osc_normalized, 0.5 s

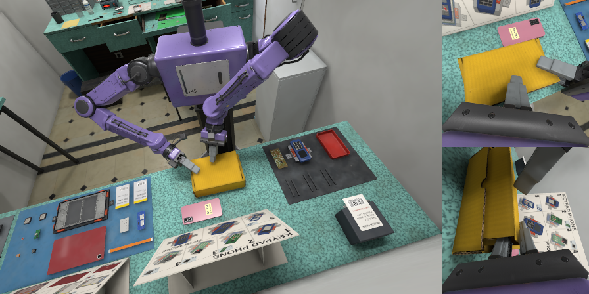R 402 -81 87, 59 76 -28, 31 10 95, 19. L 371 -7 121, 49 -18 -85, -34 -94 1, 0. Base. Camera 806 66 821, -57 -4 -82, 7 99 -10

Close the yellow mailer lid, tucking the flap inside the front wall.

[-0.031, -0.082, 0.051, 0.000, 0.000, 0.000, 0.24, 0.000, 0.000, 0.000, 0.000, 0.000, 0.000, 1.00, 0.000, 0.000, 0.000]
